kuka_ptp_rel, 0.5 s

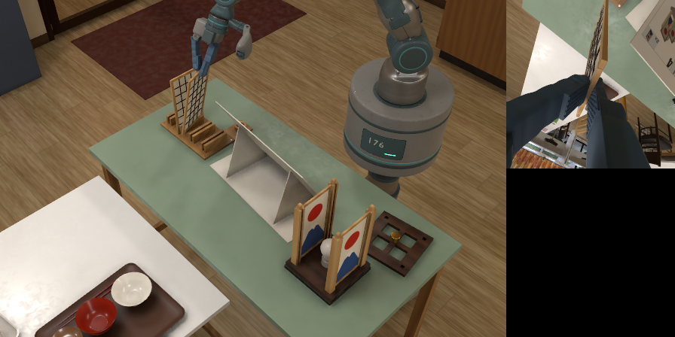R joints 64 25 96 28 41 -82, 383 -539 382, 43 -18 -88, 4 98 -18, 4. Torso joints 282. Base. Camera 1639 244 1467, -63 -31 -71, -43 90 -1

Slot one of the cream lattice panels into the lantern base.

PTP_REL {A1 -10.12, A2 -7.02, A3 1.16, A4 -2.58, A5 5.54, A6 -4.53}
GRIP(0.0)
